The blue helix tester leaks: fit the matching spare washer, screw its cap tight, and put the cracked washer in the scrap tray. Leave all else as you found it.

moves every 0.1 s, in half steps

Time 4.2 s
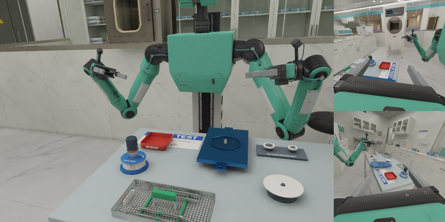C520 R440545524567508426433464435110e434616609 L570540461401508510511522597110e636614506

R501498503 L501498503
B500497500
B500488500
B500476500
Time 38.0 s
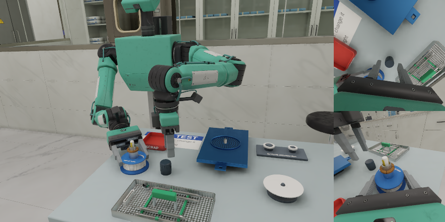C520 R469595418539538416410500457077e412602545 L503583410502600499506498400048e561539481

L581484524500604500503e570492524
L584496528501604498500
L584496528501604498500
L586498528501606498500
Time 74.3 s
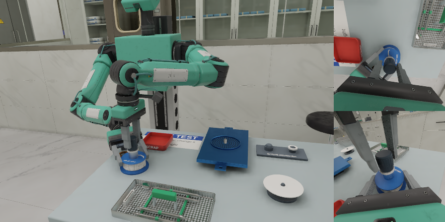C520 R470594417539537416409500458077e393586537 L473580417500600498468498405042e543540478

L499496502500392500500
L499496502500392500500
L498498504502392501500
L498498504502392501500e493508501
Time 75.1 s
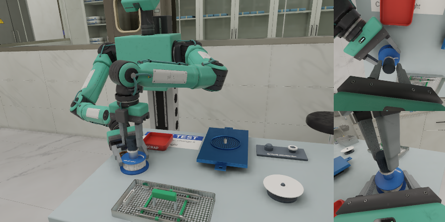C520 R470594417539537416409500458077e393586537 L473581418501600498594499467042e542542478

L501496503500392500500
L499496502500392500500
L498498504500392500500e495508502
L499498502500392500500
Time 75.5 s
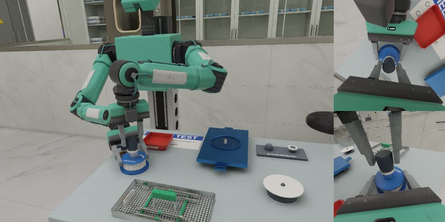C520 R470594417539537416409500458077e393586537 L473580418501600498590500543042e541544478

L501498503500392500500
L499498502500400500500
L498498504500436500500
L498498504500474500500
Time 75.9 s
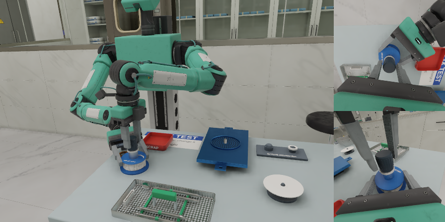C520 R470594417539537416409500458077e393586537 L473580417501600499545501589042e540546478

hold
hold
L499498502500516500460
L499496502500536500460e498490499
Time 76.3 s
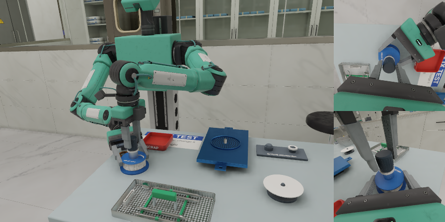C520 R470594417539537416409500458077e393586537 L473580418501600499544501590040e540546478

L498496504500566500468
L498496504498592499500
L498496504498604499500
L500496504500608500500e500490500
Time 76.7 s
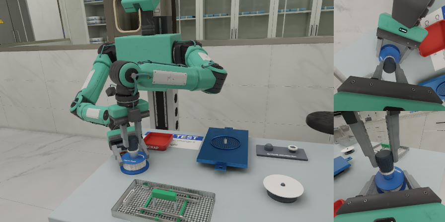C520 R470594417539536416409500458077e393587537 L473580417501600498587500549032e541544478

L500498504500608500500
L500498504500608500500
L500498504500608500500e498492499
L500498504500608500500
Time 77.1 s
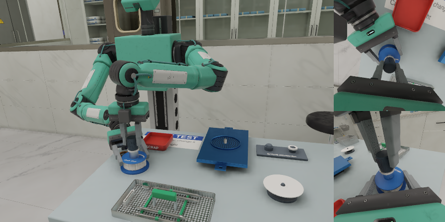C520 R470594417539537416409499458077e393586537 L473581417501600498599499483032e542542478

L500498504500608500500
L500498504500608500500e498490499
L501498503500608500500
L501498503500608500500
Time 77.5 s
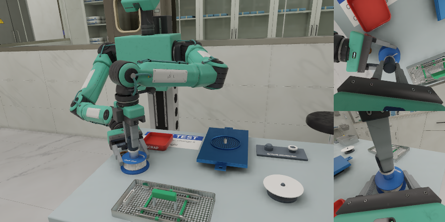C520 R470594417539537416409499458077e393586537 L473581417501600498551498414032e542540478

L501498503500608500500
L501498503498608499500
L501498503500608500500e498488499
L501496503500604500500
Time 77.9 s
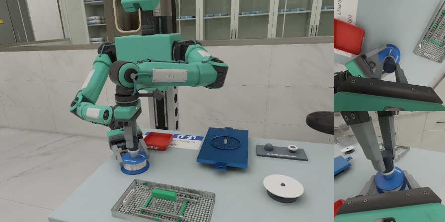C520 R470594417539537416409500458077e393586536 L473581418501600498476499403032e542539478

L502496501500588500500
L502496501500572500500
L502496501500562500500
L501496503500560500500
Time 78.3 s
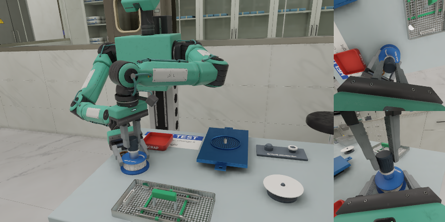C520 R470594417539538416409500458077e393586536 L473581418501600499429500430032e543538478

L501496503500560500500
L501496503500560500500
L501496503500560500500e494492498
R497498503 L501496503500560500500
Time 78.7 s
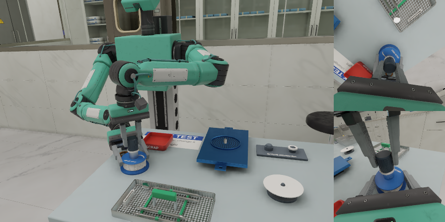C520 R470594417539537416409500458077e393586536 L473581418501600499408500461032e543538478

R499498502 L498498504500498500500
hold
hold
hold
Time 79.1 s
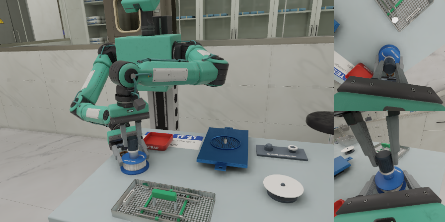C520 R470594417539537416409500458077e393587536 L473581418501600499406500465032e543538478

hold
L498498504500532500500
L498498504500560500500
L498498504500550500500
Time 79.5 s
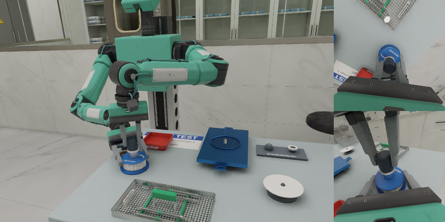C520 R470594417538537415409500459077e393587536 L473581417501600499401501489032e543538478

hold
hold
hold
R499498502500496500519 L500498504500506500530
hold
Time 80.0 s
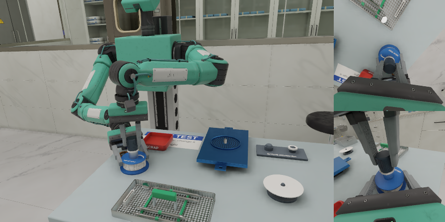C520 R470594417537537415408500460085e394587537 L473581418501600499400501492035e543538478

R501496503
hold
R496492509 L498488504
R492482519 L499476502
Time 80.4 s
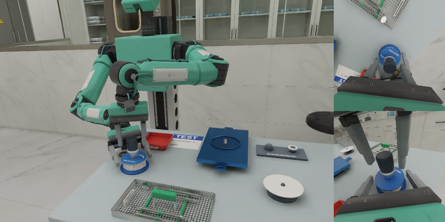C520 R470594417539537416409500458096e392587536 L473580418501600499400501494062e543538478

R485466533502500501500 L499456502499500502500
R477448551506502502497 L503436503498498504500
R472448553513506505500 L514432508497494512507
R476466542523510507491e486488498 L529444509497488523500e555490507
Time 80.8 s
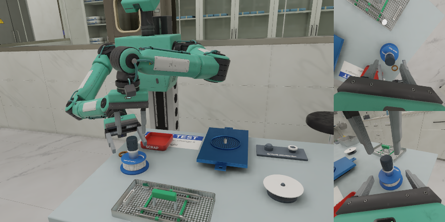C520 R465585426536541417408500460093e386586538 L474569418497600498400497492067e545534478

R482484529530514510481e498462480 L539458510499486530507
R484492524533514514500 L540464508498484532500
R478498528531514513486 L539464510497484533506
R474518537530514510500 L537462511497486533500
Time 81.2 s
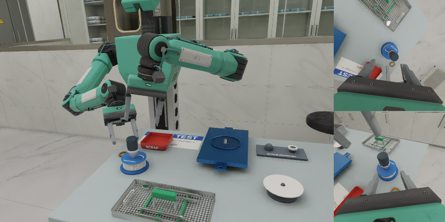C520 R461584431525562425405501469060e385579534 L482562420475597494405474482080e563535481

R473528534524512510493 L539462511498486532506
R480532528517508507500 L537462511499486530500
R487526516509504504500 L531470508498488525500
R494512509 L521476506497492518500
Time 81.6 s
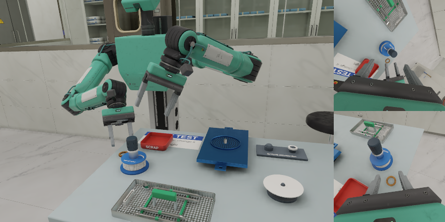C520 R457590437517572433403500475053e384579535 L490555421456589489415454474086e577538487

L509486506498494510500
L503492503500498504500
hold
hold
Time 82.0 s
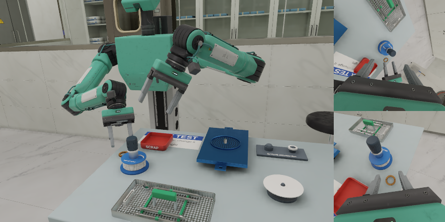C520 R457590437517572433403500475053e384579535 L491553422452587488418450472086e580539489

hold
hold
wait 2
R499506502498500499497
R499516502498500499495
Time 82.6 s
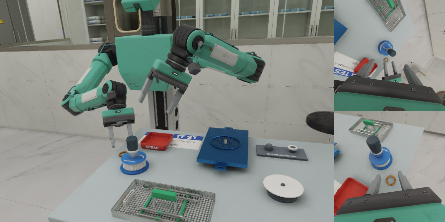C520 R457591437517572433403500475048e384579535 L491553422452587488418450472086e580539489

R501530503
R501534503501500498500
R500532504
R498520504
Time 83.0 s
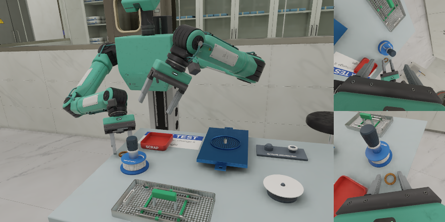C520 R458598437517572433403501475048e384582537 L491553422452587488418450472086e580539489

R499510502
R499504502
hold
R499500502500500500480
hold
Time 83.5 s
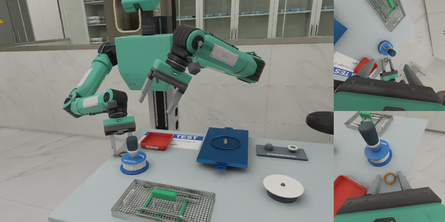C520 R458599437518572433403501475044e384583537 L491553422452587488418450472086e579539489

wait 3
R499500502500500500493
hold
hold
R498486504
R498470504
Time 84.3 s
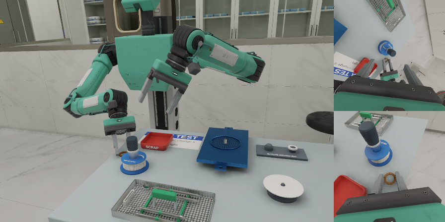C520 R458599437518572433403501475034e384583537 L491553422452587488418450472086e579539489

R501440503
R512422507499496502500
R539428520497488501500
R566450535498482499500
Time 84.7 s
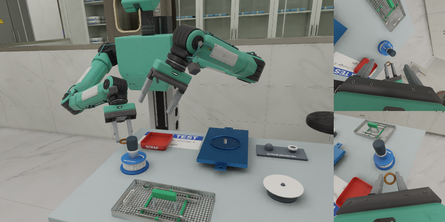C520 R461585439520572433404500472034e385577533 L491553422452587488418450472086e580539489

R583480545498478499500
R589498547498478499500
R587514546498484499500
R578520541498490499500
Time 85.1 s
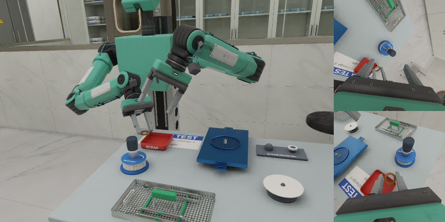C520 R477584446528571435409500459034e392578532 L491553422452587488418450472086e580539489

R558518532
R537512521
R515504510500498500500
hold
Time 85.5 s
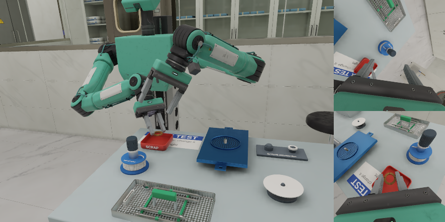C520 R488587452531570436410499456034e397580532 L491553422452587488418450472086e579539489

R499498502
hold
hold
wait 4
R499508502
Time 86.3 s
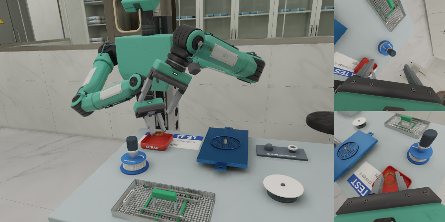C520 R488587452531570436410499456034e397580532 L491553422452587488418450472086e579539489

R499518502
R498532499
R499538497502500501500
R501536498
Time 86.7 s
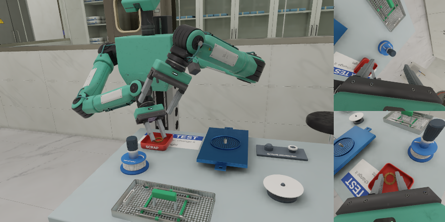C520 R488595451531571437410499456034e397582533 L491553422452587488418450472086e579539489

R500526500502500501510
R499514502503500499507
hold
hold
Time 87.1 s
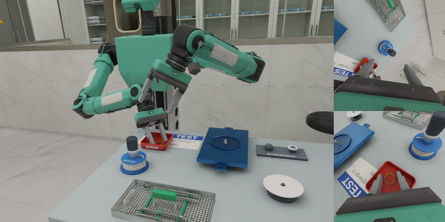C520 R489598451531572438410500456041e397584534 L491553422452587488418450472086e579539489

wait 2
R498486504
R498470504500500500503
R498444506
R495426511499500502513
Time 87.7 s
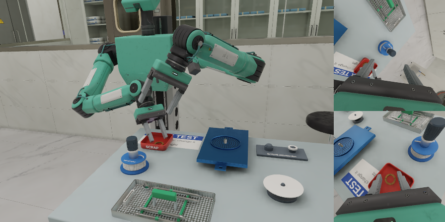C520 R488594451531572438410501456044e397581532 L491553422452587488418450472086e579539489

R487418527
R479420546500500500515
R474428554e477488499
R473436551500500500504
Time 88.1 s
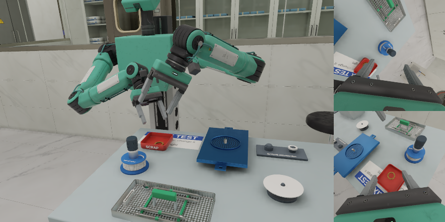C520 R486578457531572438410500456072e393576530 L491553422452587488418450472086e579539489

R480452539
R488468525
R495486513
hold
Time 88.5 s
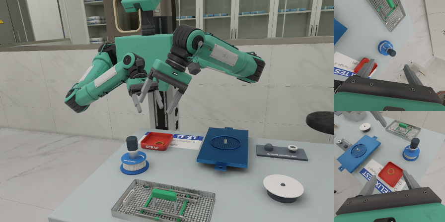C520 R482569465531572438410500456076e391574530 L491553422452587488418450472086e579539489

hold
hold
hold
hold
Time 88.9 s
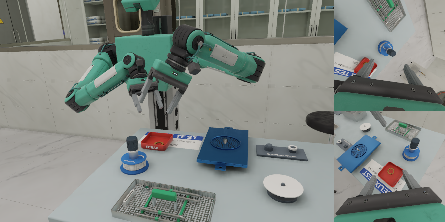C520 R482569464531572438410500456076e391574530 L491553422452587488418450472086e579539489

hold
hold
hold
hold
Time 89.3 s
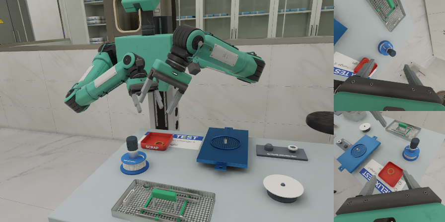C520 R482569464531572438410500456076e391574530 L491553422452587488418450472086e579539489

done
